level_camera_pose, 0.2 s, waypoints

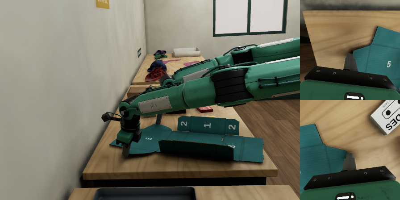R 15 502 1410, -26 96 9, 34 0 94, 0. L -117 490 1047, -19 94 28, 36 -20 91, 0. Base. Camera 1316, -1 26 96, 100 5 0
R504625602474596509534500594000 L471622512481594528536480591000 B500500500

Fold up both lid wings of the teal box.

R504626602474596509533500594000 L472618516487589544536463585000
